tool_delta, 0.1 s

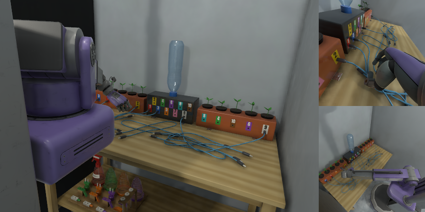R -174 394 1153, 23 90 37, 82 3 -58, 9, tips 17 29 104, 18 68 105, 6 36 87, -9 31 78, -18 32 70. Base. Camera 444, 1 30 96, 100 -5 0

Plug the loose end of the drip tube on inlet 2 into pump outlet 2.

R500503512498501502499t501500500i500500500m500500500r500500499l500500500 B500500500
